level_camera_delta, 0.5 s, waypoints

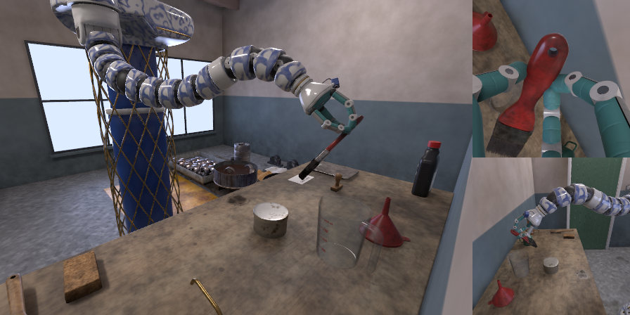R 283 87 550, 64 61 -47, -31 -37 -88, 16, tips 0 -34 146, 6 4 144, -6 4 144. Camera 419, 0 29 96, 100 -1 0

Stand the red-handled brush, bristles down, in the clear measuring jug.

R521491404529524446485t500524490i492485492m511484489
